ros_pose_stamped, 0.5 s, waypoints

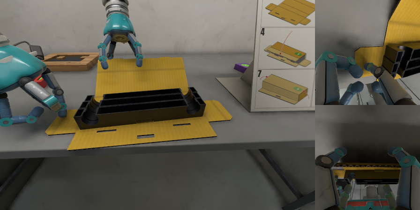R 523 -69 64, -46 8 -88, -75 -56 34, 104, tips 0 -59 123, 58 0 123, 0 59 123, -59 0 123. L 413 86 22, -8 -33 -94, 59 -78 22, 6, tips 0 0 123, 19 0 91, 0 -20 91, -19 0 91. Base. Head -21 36. Camera 159 -31 186, 75 -29 -59, -36 -93 0
right_pose: {position: {x: 0.5230, y: -0.0688, z: 0.0642}, orientation: {x: 0.854, y: -0.461, z: -0.229, w: 0.074}}
right_gripper: {position: 0.1041}
right_thumb: {thumb_x: 0.0000, thumb_y: -0.0587, thumb_z: 0.1231}
right_index: {index_x: 0.0581, index_y: 0.0000, index_z: 0.1235}
right_middle: {middle_x: 0.0000, middle_y: 0.0589, middle_z: 0.1229}
right_ring: {ring_x: -0.0589, ring_y: 0.0000, ring_z: 0.1229}
left_pose: {position: {x: 0.4127, y: 0.0862, z: 0.0225}, orientation: {x: 0.938, y: 0.300, z: -0.090, w: 0.148}}
left_gripper: {position: 0.0058}
left_thumb: {thumb_x: 0.0000, thumb_y: -0.0003, thumb_z: 0.1234}
left_index: {index_x: 0.0193, index_y: 0.0000, index_z: 0.0913}
left_middle: {middle_x: 0.0000, middle_y: -0.0195, middle_z: 0.0909}
left_ring: {ring_x: -0.0194, ring_y: 0.0000, ring_z: 0.0910}
base: {forward: 0.0000, left: 0.0000, turn_left: 0.000}
head: {pan: -0.368, tilt: 0.636}

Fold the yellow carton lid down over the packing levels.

right_pose: {position: {x: 0.5142, y: -0.0685, z: 0.0734}, orientation: {x: 0.852, y: -0.470, z: -0.220, w: 0.070}}
right_gripper: {position: 0.1037}
right_thumb: {thumb_x: 0.0000, thumb_y: -0.0585, thumb_z: 0.1232}
right_index: {index_x: 0.0584, index_y: 0.0000, index_z: 0.1234}
right_middle: {middle_x: 0.0000, middle_y: 0.0593, middle_z: 0.1233}
right_ring: {ring_x: -0.0593, ring_y: 0.0000, ring_z: 0.1233}
left_pose: {position: {x: 0.4177, y: 0.0844, z: 0.0059}, orientation: {x: 0.943, y: 0.284, z: -0.093, w: 0.149}}
left_gripper: {position: 0.0062}
left_thumb: {thumb_x: 0.0000, thumb_y: 0.0007, thumb_z: 0.1232}
left_index: {index_x: 0.0194, index_y: 0.0000, index_z: 0.0913}
left_middle: {middle_x: 0.0000, middle_y: -0.0196, middle_z: 0.0914}
left_ring: {ring_x: -0.0198, ring_y: 0.0000, ring_z: 0.0908}
